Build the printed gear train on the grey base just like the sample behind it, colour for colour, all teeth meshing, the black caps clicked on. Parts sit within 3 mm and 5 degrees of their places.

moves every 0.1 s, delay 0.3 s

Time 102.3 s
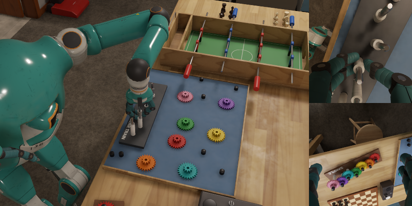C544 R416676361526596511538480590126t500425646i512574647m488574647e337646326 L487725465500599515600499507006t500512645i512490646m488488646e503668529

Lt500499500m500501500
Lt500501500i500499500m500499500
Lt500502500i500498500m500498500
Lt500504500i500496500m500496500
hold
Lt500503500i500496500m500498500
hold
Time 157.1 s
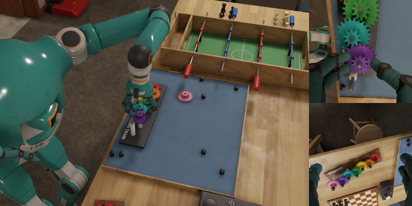C544 R416676361526596511538480590126t500425646i512574647m488574647e336646326 L487711454497600500595503469033t500525646i512476647m488476647e503665527

L534504534500494500500
L535512535500494500500
L535514535500495499500
L535515535500495499500
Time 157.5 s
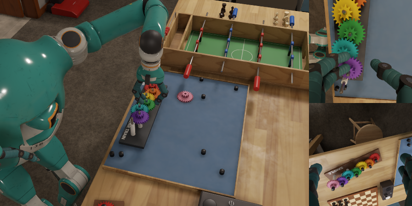C544 R416675361526596511538480590126t500425646i512574647m488574647e336646326 L498706464497600499597502475033t500525646i512475647m488475647e498659537

L535516534501494499500
L534517534501494499500
L533519533500495499500
L529518529500496499500
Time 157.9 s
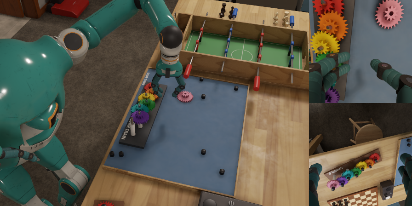C544 R416676361526596511538479590126t500425646i512574647m488574647e336646326 L514712480498600499599502483034t500526646i512475647m488475647e487654549

L522515522500497500500
L514511514500497500500
L508508507
L504504504
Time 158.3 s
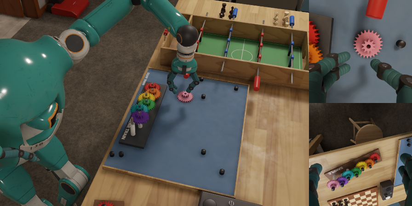C544 R416676361526596511538480590126t500425646i512574647m488574647e336646326 L527720493498600499599502490034t500526646i512475647m488475647e483652552

L501502501
hold
hold
hold
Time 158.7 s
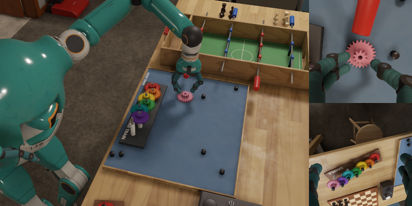C544 R416676361526596511538480590126t500425646i512574647m488574647e336646326 L531723496498600499600502492034t500526646i512475647m488475647e483653553

L500505500
L501511501500499499500
L500512501
L500509500
L500506500
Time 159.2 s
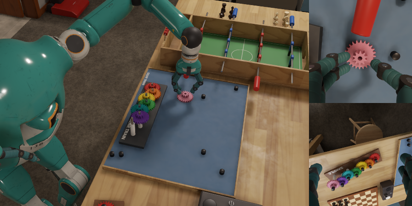C544 R416676361526596511538480590126t500425646i512574647m488574647e336646326 L531726496499600499600501493034t500526646i512475647m488475647e483653553

L500504500
hold
hold
Lt500495500i500505500m500505500
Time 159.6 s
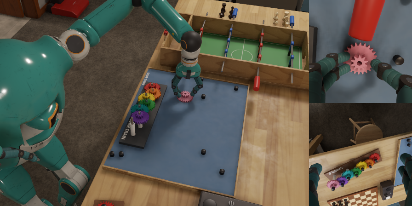C544 R416676361526596511538480590126t500425646i512574647m488574647e336646326 L531728497499600499600501493034t500526646i512475647m488475647e484654552

Lt500494500m500506500
Lt500494500i500505500m500506500
Lt500494500i500506500m500506500
Lt500494500i500505500m500506500
Lt500499499i500501499m500507499
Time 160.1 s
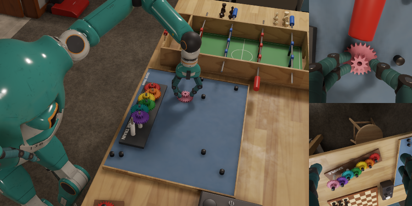C544 R416676361526596511538480590126t500425646i512574647m488574647e336646326 L531729496499600499600501493027t500522646i512478647m488478647e484654552

Lt500496499i500502499m500503499
Lt500493497i500505498m500505498
Lt500491497
hold
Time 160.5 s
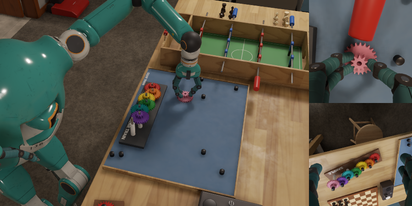C544 R416676361526596511538480590126t500425646i512574647m488574647e336646326 L531729496499600499600501493020t500519647i512481647m488482648e484654552

L500499500t500493498m500506498
hold
L500498499
L497490497
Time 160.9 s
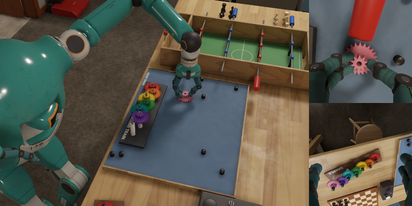C544 R416676361526596511538480590126t500425646i512574647m488574647e336646326 L531729496499600499600501493019t500518646i512482646m488482647e484654552

L493481493500501500500
L484476483500502500500
L474475473500504500500
L469477468501505501500
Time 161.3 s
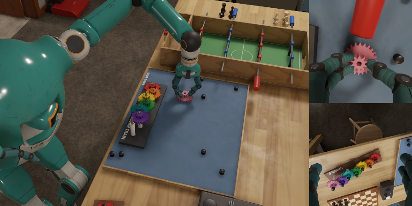C544 R416676361526596511538480590126t500425646i512574647m488574647e336646326 L530727496499600499600501493019t500518646i512482647m488482647e483653553

L469478467501504501500
L469478466500504500500e514505487
L468479466499505500500
L468480466500505501500
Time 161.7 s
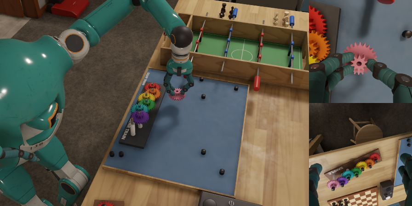C544 R416676361526596511538480590126t500425646i512574647m488574647e336646326 L520716486499600500599501487019t500518646i512482647m488482647e485653551

L468481466500505501500
L468482465500505500500
L467484465500505500500
L467489465500505501500
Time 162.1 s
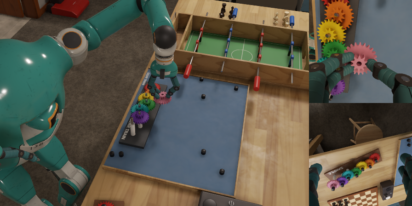C544 R416675361526596511538480590126t500425646i512574647m488574647e337646326 L506707471499600500598501481019t500518646i512482647m488482647e492656544

L468494466500504501500e519502458
L474500472500503500500
L481502480499503500500
L488503488
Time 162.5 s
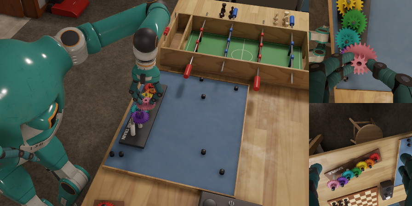C544 R416676361526596511538480590126t500425646i512574647m488574647e337646326 L491700455499600500596501473019t500518646i512482647m488482647e503660527

L493503493500501501500
hold
L500501499
L500500500499500500500
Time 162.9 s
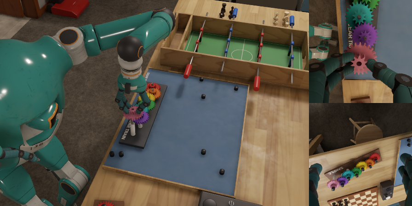C544 R416676361526596511538480590126t500425646i512574647m488574647e337646326 L482700446499600500595501469019t500518646i512482647m488482647e507661514

L500500500
hold
L501503500
L501506500500501501500
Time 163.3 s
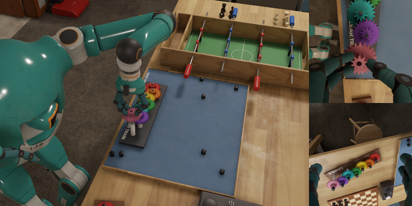C544 R416676361526596511538480590126t500425646i512574647m488574647e337646326 L481701445499600500595501469019t500518646i512482647m488482647e507661513

L500508500
L500509500
L500513500
L500517500
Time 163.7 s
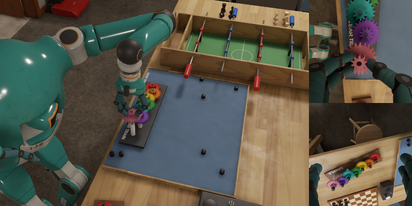C544 R416676361526596511538480590126t500425646i512574647m488574647e337646326 L481702445498600499595502468019t500518646i512482647m488482647e507662514

L500514500
L500509500
L500506500
L500504500
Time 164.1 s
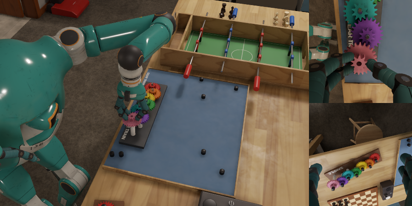C544 R416676361526596511538480590126t500425646i512574647m488574647e337646326 L481708445498600500595502468019t500518646i512482647m488482647e508665514

L500502500
hold
hold
Lt500497499i500502500m500503499
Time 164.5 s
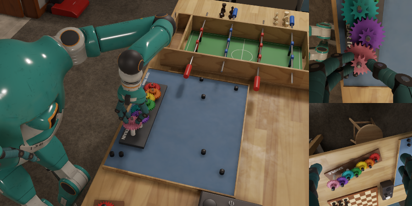C544 R416676361526596511538480590126t500425646i512574647m488574647e337646326 L481711445498600499595502468019t500518646i512482647m488482647e508666515

Lt500499500i500501500m500501500
Lt500502500i500498500m500498500
Lt500503500i500497500m500497500
Lt500504500i500496500m500496500
Lt500506500i500494500m500494500
hold
Lt500502499i500499500m500498499
hold
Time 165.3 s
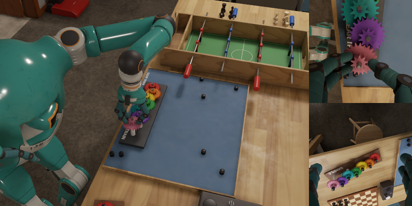C544 R416676361526596511538480590126t500425646i512574647m488574647e337646326 L481711445498600499595502468027t500522646i512478647m488479648e508666515

hold
L499495499500502500500t500495500i500505500m500506500
L498485496500505500500i500505500m500505500
L496482491500513500500t500495500i500505500m500505500
L493489484500525500500t500498499i500502499
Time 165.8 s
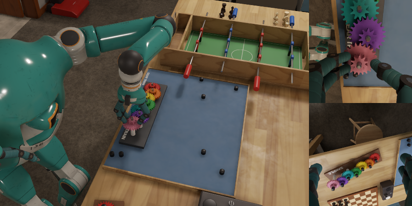C544 R416676361526596511538480590126t500425646i512574647m488574647e337646326 L481711445498600499595502468032t500525645i512476647m488476647e508666515

L492496480501532500500t500495499i500505499m500504499e504494473
L491501479501533500500t500498500i500502500m500501500e503493474
L490505479500533500500t500496499i500503499m500503499e502496475
L490510479500533501500t500501501i500499501m500500501e501498475
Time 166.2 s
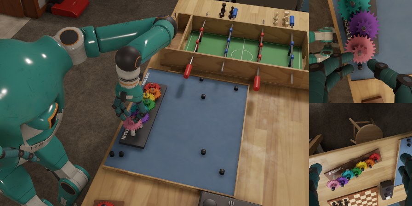C544 R416675361526596511538480590126t500425646i512574647m488574647e337646326 L479705441498600500586502448022t500520645i512481647m488481647e509665508

L491518479501532500500e501507473
L492529480500531500500i500499501e501519475
L493534485500524500500e501522483
L496531493500512500500e501519493
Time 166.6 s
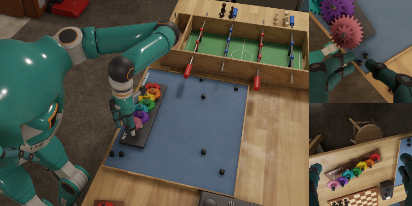C544 R416676361526596511538480590126t500425646i512574647m488574647e337646326 L475707432498600502549503413016t500517645i512484646m488483646e510663496

L499522498e500512499
L500514500
L500507501
hold
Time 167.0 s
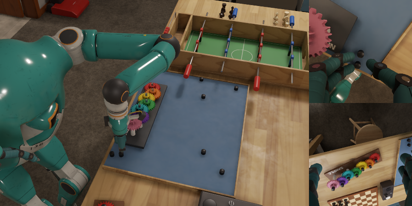C544 R416676361526596511538480590126t500425646i512574647m488574647e337646326 L472722426499600503517504401019t500518646i512483647m488483647e510672488

L500500500
hold
L500500500500501500500
hold
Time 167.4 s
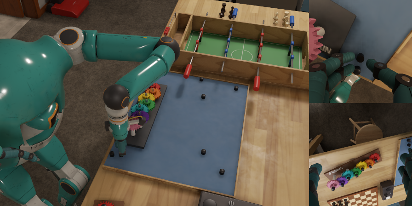C544 R416676361526596511538480590126t500425646i512574647m488574647e336646326 L472725426499600503517503401019t500518646i512483647m488483647e510673489

hold
L499506499
L498511498
L498512498
L499510499
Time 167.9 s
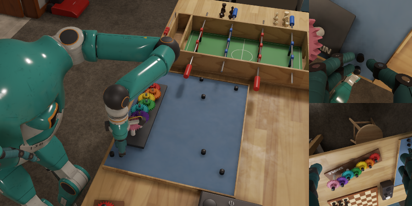C544 R416676361526596511538480590126t500425646i512574647m488574647e336646326 L472725426499600503516503401019t500518646i512483647m488483647e510673489

L500507500
L500505500t500495500i500505500m500506500
Li500506500
Lt500494500i500506500m500507500
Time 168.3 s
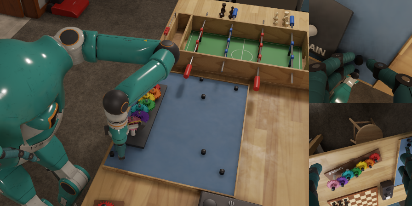C544 R416676361526596511538480590126t500425646i512574647m488574647e336646326 L471729425499600503516503401019t500518646i512483647m488483647e510676488

Lt500494500i500506500m500507500
Lt500499499i500506499m500507499
Lt500497499i500502499m500503499
L500499501t500495498i500502498m500503498
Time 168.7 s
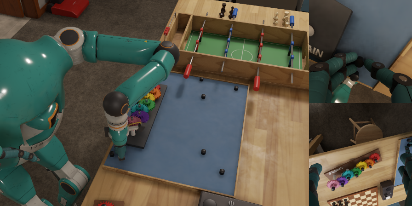C544 R416676361526596511538480590126t500425646i512574647m488574647e336646326 L471730425499600503516503401010t500514646i512487647m488488647e510677488

L501491501500499500500m500502498
L501480502500497500500
L503467506500493500500
L506459511500487500500
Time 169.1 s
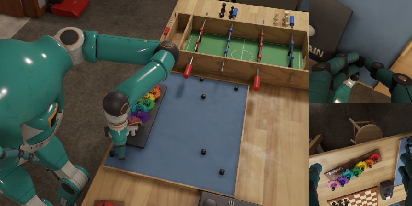C544 R416676361526596511538480590126t500425646i512574647m488574647e336646326 L471730425499600503516503401007t500514646i512489647m488490648e510677488

L508458517500481500500
L510461521500477500500
L512469524500473501500
L512478526501470501500
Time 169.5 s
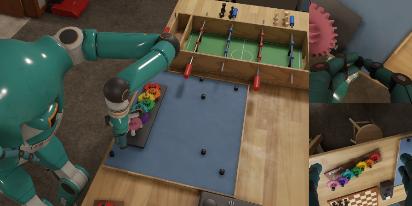C544 R416676361526596511538480590126t500425646i512574647m488574647e336646326 L473717428499600503527503404007t500513646i512488647m488489647e510669491

L511488524501473500500e494486532
L510496520500478500500
L507501514500485500500
L504503508501491500500
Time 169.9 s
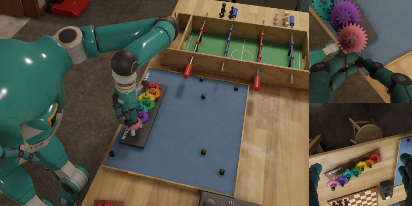C544 R416676361526596511538480590126t500425646i512574647m488574647e336646326 L478703438497600502563503422007t500513646i512488647m488489647e509660504

L502501503501495500500
hold
L500500500
hold
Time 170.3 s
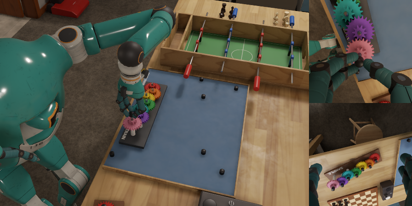C544 R416676361526596511538480590126t500425646i512574647m488574647e336645326 L481702445497600502581503441007t500513646i512488647m488489647e507658514

hold
L500503500499500500500
L499507500498500501500
L499508501498500501500
L500507500
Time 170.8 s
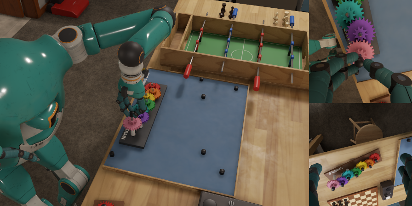C544 R416676361526596511538480590126t500425646i512574647m488574647e336645326 L481703445497600502581503441007t500513646i512488647m488489647e507658514

L501506500
L500505500t500497499i500502500
L500503500t500499500i500501500m500501500
Lt500501500i500499500m500499500
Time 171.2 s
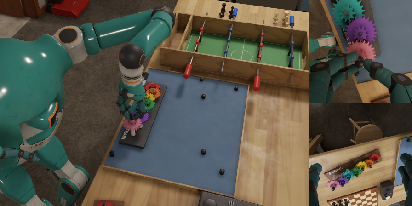C544 R416676361526596511538480590126t500425646i512574647m488574647e336645326 L481706445496600499581503442007t500513646i512488647m488489647e507659516

Lt500502500i500498500m500498500
Lt500504500i500496500m500496500
Lt500504500i500496500m500496500
Lm500496500
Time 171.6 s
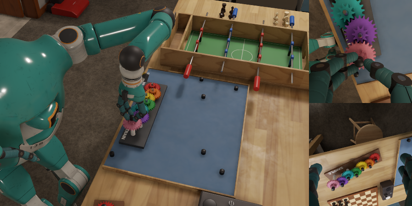C544 R416676361526596511538480590126t500425646i512574647m488574647e336645326 L481707445496600499581503442009t500514646i512487647m488489647e507660516

Li500499500
L500499500t500500499
L500493500500500499500
L500488500500500498500
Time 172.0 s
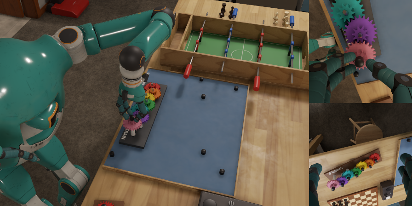C544 R416676361526596511538480590126t500425646i512574647m488574647e336645326 L481707445496600499581503442017t500518646i512484647m488484647e507660516

L504491497500500498500
L508498494500500498500
L507502496
L502504499
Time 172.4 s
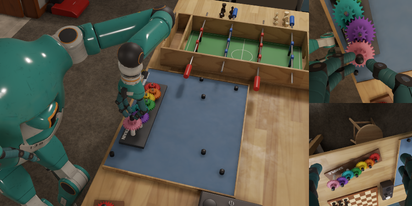C544 R416676361526596511538480590126t500425646i512574647m488574647e336645326 L481704445498600499581501441017t500518645i512484647m488484647e507659515

L500504500
L499505500
L499506500
L500506500
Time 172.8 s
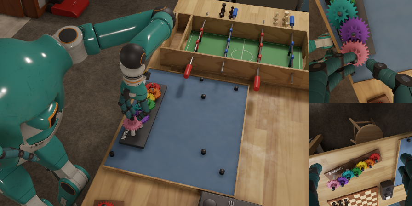C544 R416675361526596511538480590126t500425646i512574647m488574647e336645326 L483704443499600499581500441017t500518645i512484647m488484647e507659514

L500505500m500499500
hold
hold
Li500498501
L501501499
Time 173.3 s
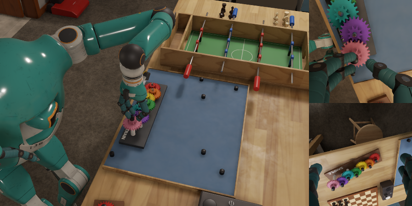C544 R416676361526596511538480590126t500425646i512574647m488574647e336645326 L483705444499600499581501441016t500518645i512485646m488485646e507659514

L501497499m500498501
L501497499i500498501
Li500500501m500500501
Li500501500m500501500
Lm500501500
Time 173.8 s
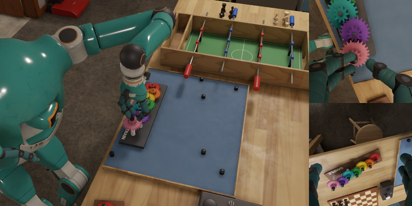C544 R416676361526596511538480590126t500425646i512574647m488574647e336645326 L483704443499600500581501441017t500518645i512484647m488484646e507659514

L499499499t500501500i500499499m500499499
L493494494500499500500m500499500
L487492488500498500500
L479506480501497501500
L474524475501496501500e506509462
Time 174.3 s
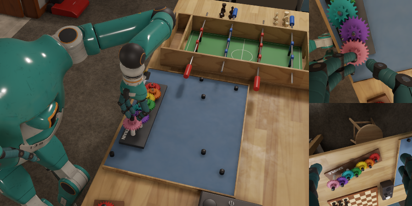C544 R416675361526596511538480590126t500425646i512574647m488574647e336645326 L483703443499600499581500442017t500518645i512484647m488484646e507659513

L473536474501496501500e505515461
L476540477500497501500
L481534483500498501500
L486527488500498501500
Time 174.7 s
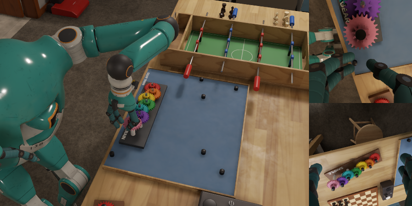C544 R416676361526596511538480590126t500425646i512574647m488574647e336646326 L473709434498600501584502446019t500518645i512482646m488483647e509660501

L492517492
L496510496
L498505499
hold
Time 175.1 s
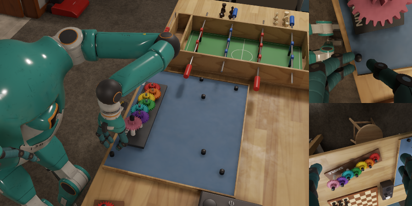C544 R416675361526596511538480590126t500425646i512574647m488574647e337646326 L465723427497600501586503449019t500518645i512482646m488483647e510668488

L500500500
hold
L500501500
L499506499
L499511498
L499512499500499500500
